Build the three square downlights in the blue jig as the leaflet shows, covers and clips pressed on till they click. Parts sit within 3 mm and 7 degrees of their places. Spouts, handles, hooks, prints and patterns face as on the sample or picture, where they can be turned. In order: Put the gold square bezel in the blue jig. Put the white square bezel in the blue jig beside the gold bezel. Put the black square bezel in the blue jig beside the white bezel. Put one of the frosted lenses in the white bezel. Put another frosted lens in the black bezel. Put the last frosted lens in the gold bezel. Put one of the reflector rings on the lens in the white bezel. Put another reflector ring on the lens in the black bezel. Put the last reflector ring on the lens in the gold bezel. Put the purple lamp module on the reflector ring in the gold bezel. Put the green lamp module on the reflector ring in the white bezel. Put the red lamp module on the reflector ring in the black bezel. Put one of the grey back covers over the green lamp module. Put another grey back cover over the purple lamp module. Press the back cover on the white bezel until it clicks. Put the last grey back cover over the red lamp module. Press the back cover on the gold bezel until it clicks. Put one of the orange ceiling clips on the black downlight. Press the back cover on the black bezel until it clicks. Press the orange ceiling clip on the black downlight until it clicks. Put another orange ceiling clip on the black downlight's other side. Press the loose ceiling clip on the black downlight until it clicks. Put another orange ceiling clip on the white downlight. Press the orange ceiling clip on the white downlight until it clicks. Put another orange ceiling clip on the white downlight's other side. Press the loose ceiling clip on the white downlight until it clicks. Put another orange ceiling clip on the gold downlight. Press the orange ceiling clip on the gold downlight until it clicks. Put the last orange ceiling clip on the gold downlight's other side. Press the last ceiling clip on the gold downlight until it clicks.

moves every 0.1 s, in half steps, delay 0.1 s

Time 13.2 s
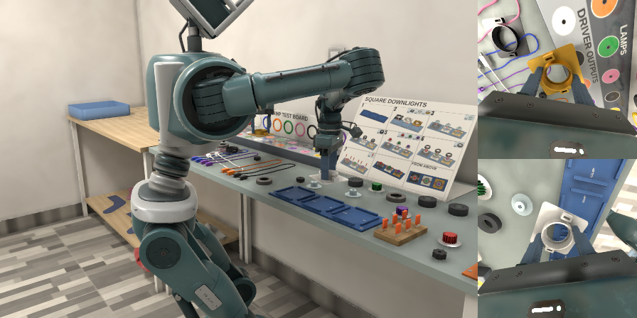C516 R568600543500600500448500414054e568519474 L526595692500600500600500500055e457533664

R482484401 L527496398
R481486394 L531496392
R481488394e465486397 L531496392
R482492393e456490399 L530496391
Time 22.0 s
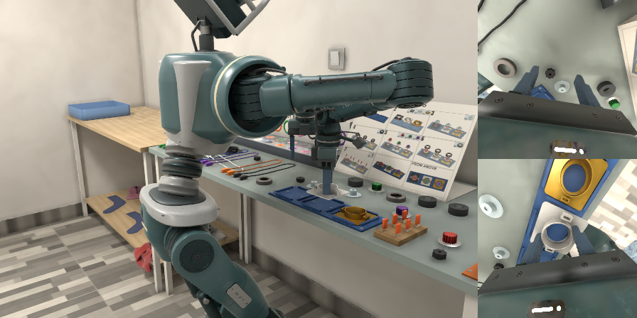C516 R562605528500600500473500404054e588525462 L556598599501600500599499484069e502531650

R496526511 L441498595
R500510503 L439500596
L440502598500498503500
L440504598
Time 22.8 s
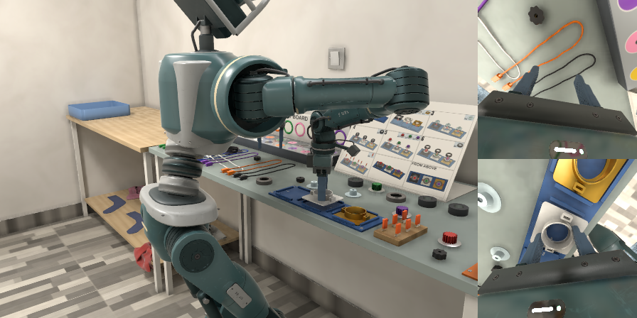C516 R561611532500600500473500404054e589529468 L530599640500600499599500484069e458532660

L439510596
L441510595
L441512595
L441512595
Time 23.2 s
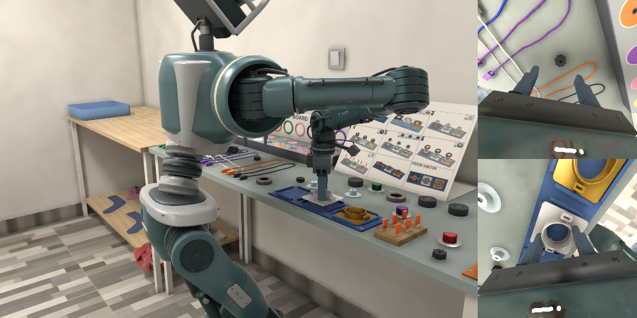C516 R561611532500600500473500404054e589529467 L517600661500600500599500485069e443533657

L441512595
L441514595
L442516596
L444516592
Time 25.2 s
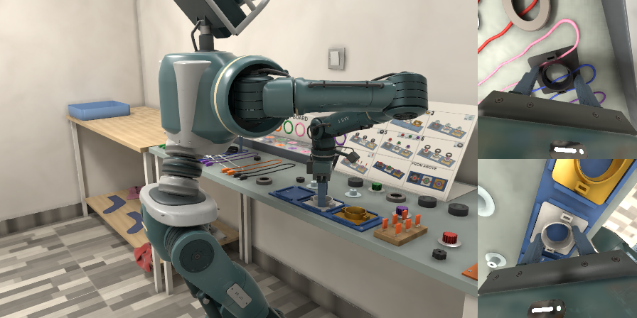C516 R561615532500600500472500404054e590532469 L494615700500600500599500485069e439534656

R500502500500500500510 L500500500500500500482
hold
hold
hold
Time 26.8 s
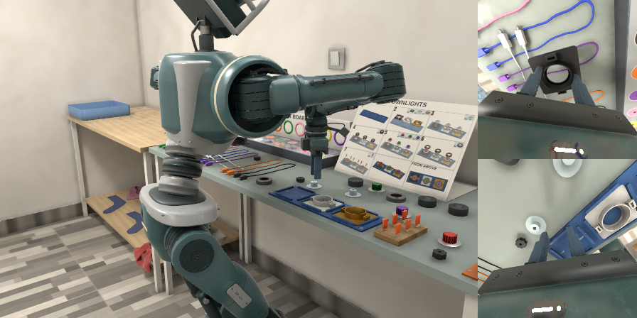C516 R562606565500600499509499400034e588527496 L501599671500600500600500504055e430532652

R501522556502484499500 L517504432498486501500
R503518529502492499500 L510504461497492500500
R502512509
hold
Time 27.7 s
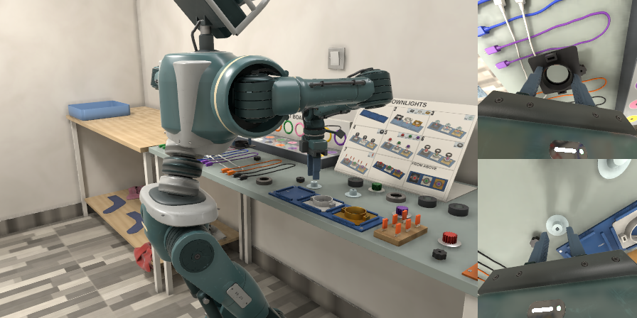C516 R562611575500600500519500402034e585532507 L504600659500600499599500513055e431532653

R502528499
R500516500
hold
hold
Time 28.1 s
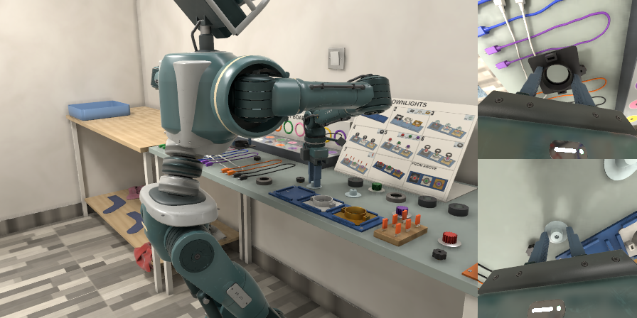C516 R563617574500600500519500402034e585536508 L504600659500600499599500513055e431532653

R500500500500500500482
hold
hold
hold
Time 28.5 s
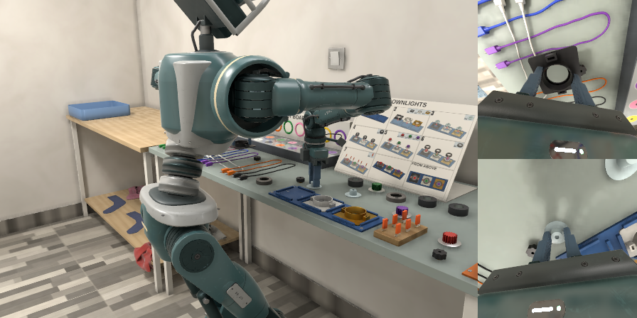C516 R563617574500600500519500402021e585536508 L504600659500600499599500513055e431532653

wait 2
R500498500500500500494 L502500496
R500490500 L509498477
R500478500 L518494452
R502462499 L527490426
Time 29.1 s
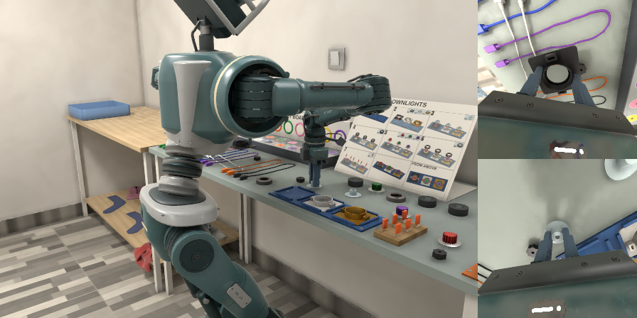C516 R563616574500600500519500402020e585535508 L505600657500600499599500513055e431532653

R508448494 L535490410
R531446475 L538492402500500500500
R557450459 L538494402e566506521
R572464446 L538494402e578502519
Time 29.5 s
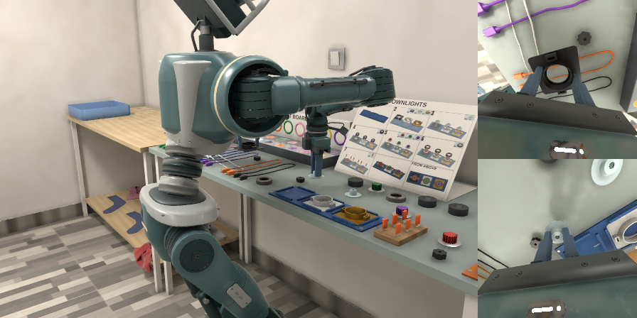C516 R566606572500600500519500402020e586530504 L512598640500600500599500513055e440533656

R577476442 L538496402
R580488440 L537498400
R584492439 L536500401
R583498437 L537504403
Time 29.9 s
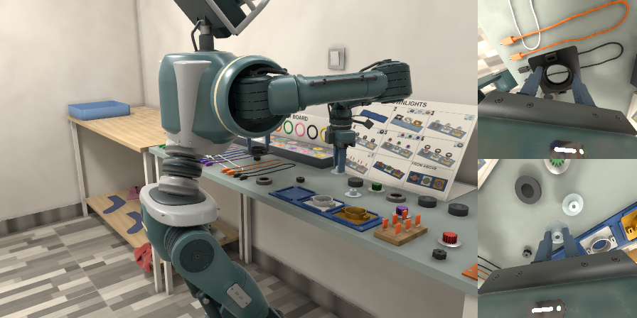C516 R582600560500600500519500402020e590526488 L521597618500600500599500513055e459535660

R580502440e501496448 L538506402
R566504451 L538506402
R551504464 L537508403e617512464
R528504480 L537510403e614512453
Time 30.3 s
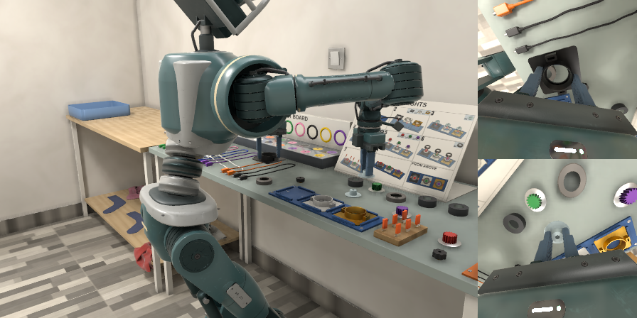C516 R599600548500600500519500402020e590526476 L529598597499600500599501513055e484538657

L537512403500500497500e608514446
R500500500 L537514403
L537516403
L537518403
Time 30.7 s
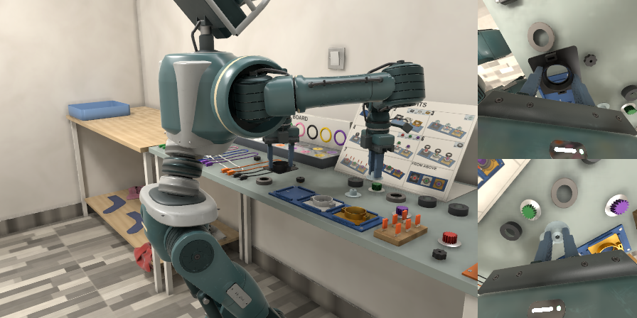C516 R602601546500600500519500402020e590527474 L537601576500600500599500513055e508541645

L535522410
L527530432
L516536456
L508528481
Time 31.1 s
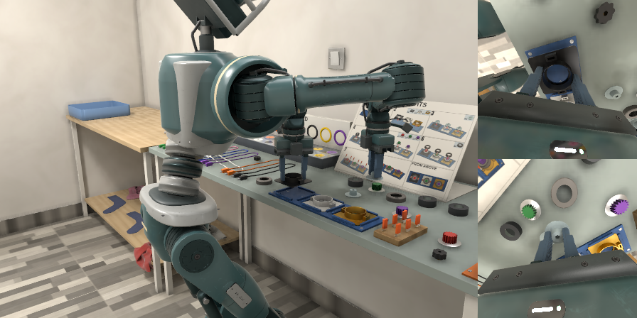C516 R602601545500600500519500402020e590527474 L544606558500600500599500513055e523547629

hold
L500502500
hold
hold
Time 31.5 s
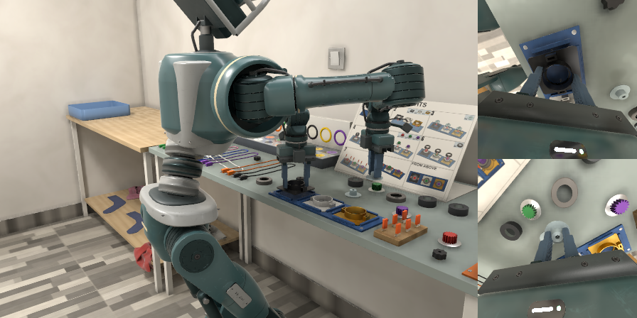C516 R602601546500600500519500402020e590527474 L545609555500600500599500513055e524549627

hold
L500506503
L498512504
L498518504
L498520501
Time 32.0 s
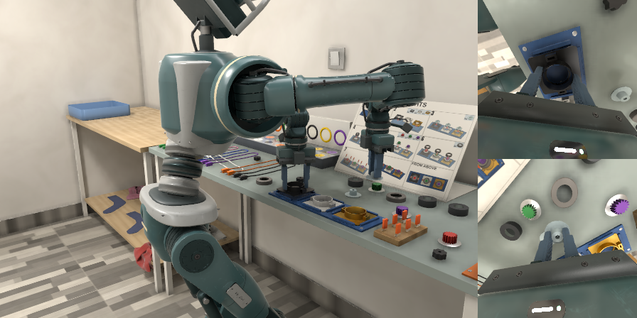C516 R602601546500600500519500402020e590527474 L545611555500600500599500513055e524549627

L500516500
L500510500500500500510
L500506500500500500509
hold
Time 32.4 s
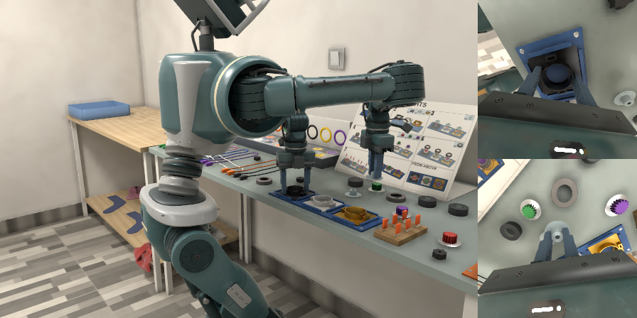C516 R602601546500600500519500402020e590527474 L545614556500600500599500513064e524551627

hold
L500496500
L500480500
R496500498 L498462501
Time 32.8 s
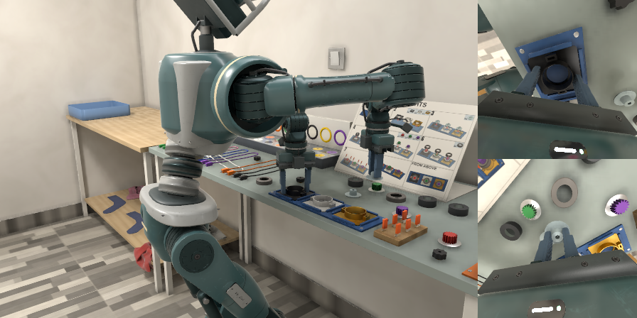C516 R602601546500600500519500402020e590527474 L545614556500600500599500513064e524551627

R478498492 L493454513500498500500
R453496484 L484454534
R429496476 L470462561500498500500
R412498471 L459470583500496500471
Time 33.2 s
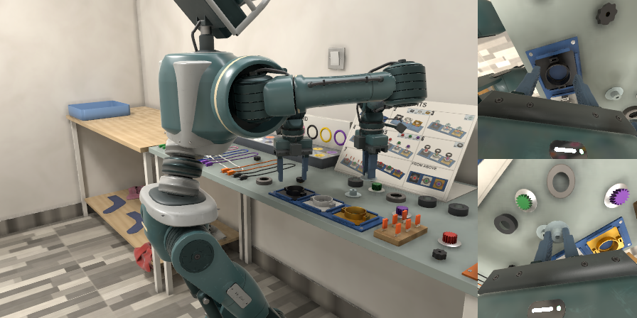C516 R595601543500600500519500402020e590526472 L542604560500600500599500514064e522546631

R405504469 L451478594
R404510467500498500500e496496480 L449482596501496502500
R405516466e497500490 L449490596501496502500
R411522470e499506498 L451496594501496502500
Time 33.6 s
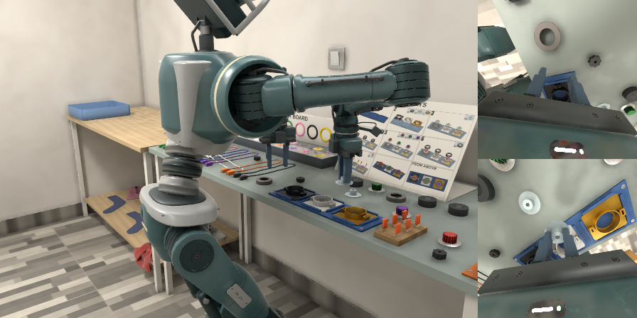C516 R575602536500600500520500402020e589525466 L532599580500600500599500517038e504542647

R429528476 L458500581501496502500
R450528484 L468502562500496500500
R475520492 L482504535
R493510498
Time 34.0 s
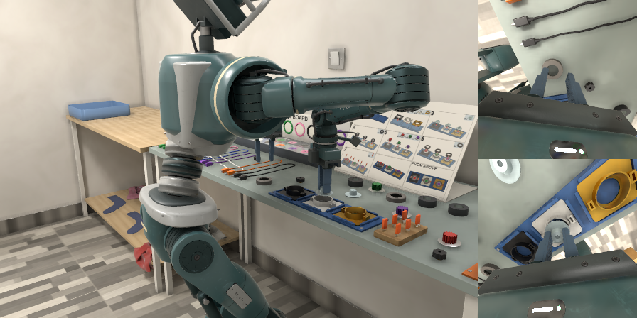C516 R561607532500600500520500402020e589527466 L523600596500600500598500520035e482539657

L500500500501500502500
hold
hold
hold
R501504502
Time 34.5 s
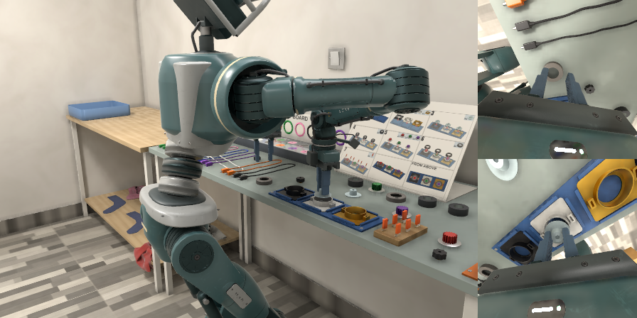C516 R561608531500600500520500402020e589528466 L523600596500600500598500520035e480539658

R501510502500500497500
R501516502
R500520500
R500522500
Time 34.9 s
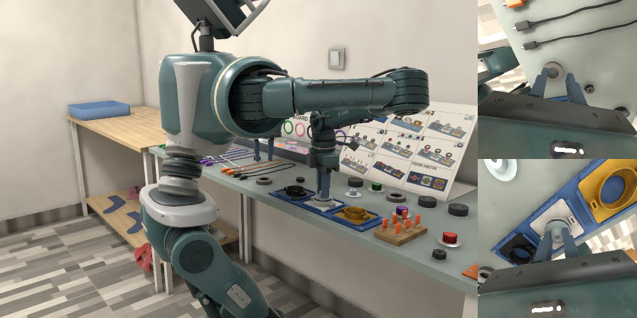C516 R561610532501600500520500402020e589529467 L523600596500600500598500520035e480539658

R500520500
R500514500
R498510501500500500510
R498506501500502500505
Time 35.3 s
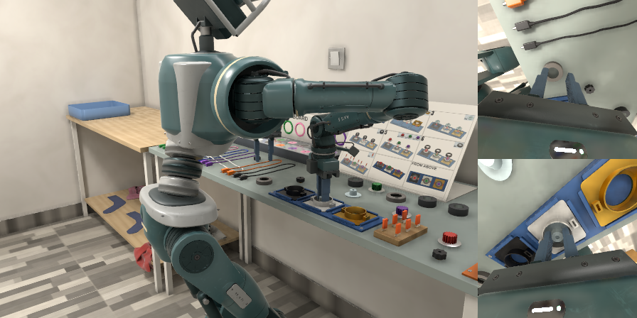C516 R561614532501600500520500402020e590532468 L523600596500600500598500520035e480539658

hold
R502500499500500500500
R502496499 L498500504
R500482500 L488498523e468486508
